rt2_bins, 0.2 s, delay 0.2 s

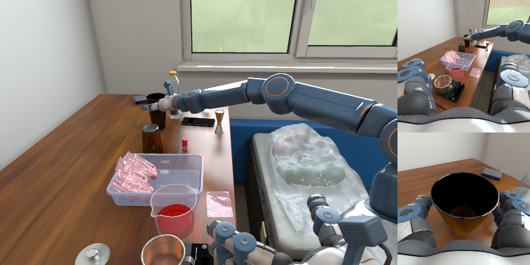R 713 -655 871, 79 -55 -27, -57 -82 0, 104, tips 0 -63 116, 15 63 118, -15 63 118. L 384 105 1021, 45 -89 -7, -89 -45 2, 115, tips 0 72 116, 15 -71 117, -15 -71 117. Camera 457 319 1260, 8 -88 -47, -100 -8 -1

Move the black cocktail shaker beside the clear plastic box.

0 128 128 128 128 128 128 44 128 131 127 128 126 127 128 126 127 128 128 128 128 128 128 0 128 128 128 128 128 128 128 128 128
